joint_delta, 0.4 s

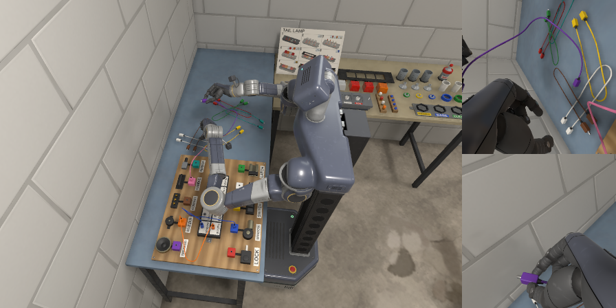R joints 83 62 -73 132 29 -74 112, 492 -293 320, 72 42 -55, 52 -85 4, 2, tips 16 34 124, 17 57 125, 6 45 63, -10 43 56, -22 42 51. L joints 6 73 -79 86 59 -49 -37, 499 -173 194, 60 -15 -79, 24 97 0, 19, tips 15 -24 124, 15 -70 126, 6 -44 74, -10 -40 66, -22 -39 60. Torso joints 649. Base. Camera 241 778 1289, 7 -61 -79, -99 -12 0

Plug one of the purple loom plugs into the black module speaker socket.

R530598676406879691247498t502516494i502484493m500500500r500500500l501499500 L400538521473509477529501t501501500i500500500m500500500r500500499l500500500 B500500500
